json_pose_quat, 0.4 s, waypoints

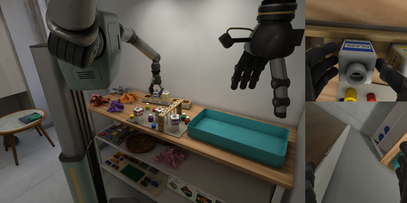R 516 -383 511, 0 0 -100, 0 100 0, 126, tips 0 -75 145, 23 74 147, 0 74 147, -23 74 147. L 297 719 92, -1 1 -100, 90 -44 -1, 57, tips 0 39 145, 23 -36 147, 0 -36 147, -23 -36 147. Base. Camera 289 -753 670, -2 91 -41, 100 0 -5
{"right": {"position": [0.516, -0.383, 0.511], "rotation": [0.001, 0.000, -1.000, 0.000], "gripper": 0.126, "thumb": [0.000, -0.075, 0.145], "index": [0.023, 0.074, 0.147], "middle": [0.000, 0.074, 0.147], "ring": [-0.023, 0.074, 0.147]}, "left": {"position": [0.297, 0.719, 0.092], "rotation": [0.004, -0.850, -0.527, 0.001], "gripper": 0.057, "thumb": [0.000, 0.039, 0.145], "index": [0.023, -0.036, 0.147], "middle": [0.000, -0.036, 0.147], "ring": [-0.023, -0.036, 0.147]}, "base": [0.000, 0.000, 0.000]}

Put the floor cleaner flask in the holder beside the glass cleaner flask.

{"right": {"position": [0.515, -0.383, 0.512], "rotation": [0.000, 0.000, -1.000, 0.000]}, "left": {"position": [0.297, 0.708, 0.133], "rotation": [0.004, -0.829, -0.559, 0.002], "index": [0.023, -0.037, 0.147], "middle": [0.000, -0.038, 0.147], "ring": [-0.023, -0.038, 0.147]}}
